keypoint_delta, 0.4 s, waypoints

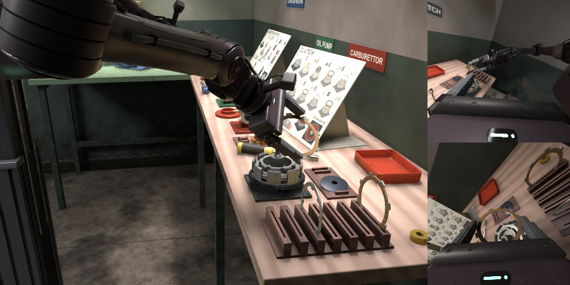R 169 265 746, 70 63 33, -17 60 -78, 99. L -70 117 991, 39 7 -92, -88 -25 -39, 110. Base. Camera 388, 0 36 93, 100 1 0

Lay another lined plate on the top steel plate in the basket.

R473530528450528525569426511 L500500500500500500501500500 B500501500
